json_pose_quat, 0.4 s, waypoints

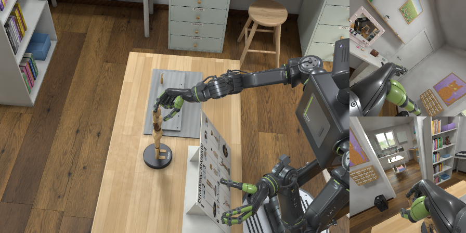R 673 -91 414, 68 41 -61, 57 -82 9, 20, tips 15 22 124, 15 71 126, 6 43 75, -10 40 66, -21 40 59. L 555 306 485, 98 -22 2, -22 -97 -9, 96, tips 15 12 123, 21 -106 124, 4 -106 125, -13 -107 122, -28 -104 102. Base. Camera 839 824 1599, -14 -60 -79, -98 20 3
{"right": {"position": [0.673, -0.091, 0.414], "rotation": [0.093, -0.851, -0.288, -0.430], "gripper": 0.020, "thumb": [0.015, 0.022, 0.124], "index": [0.015, 0.071, 0.126], "middle": [0.006, 0.043, 0.075], "ring": [-0.010, 0.040, 0.066], "little": [-0.021, 0.040, 0.059]}, "left": {"position": [0.555, 0.306, 0.485], "rotation": [0.047, 0.691, -0.110, 0.713], "gripper": 0.096, "thumb": [0.015, 0.012, 0.123], "index": [0.021, -0.106, 0.124], "middle": [0.004, -0.106, 0.125], "ring": [-0.013, -0.107, 0.122], "little": [-0.028, -0.104, 0.102]}, "base": [0.000, 0.000, 0.000]}

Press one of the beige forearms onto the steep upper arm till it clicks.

{"right": {"position": [0.675, -0.090, 0.406], "gripper": 0.021, "thumb": [0.016, 0.023, 0.124], "little": [-0.022, 0.040, 0.058]}, "left": {"position": [0.555, 0.305, 0.485], "rotation": [0.046, 0.691, -0.110, 0.713]}}
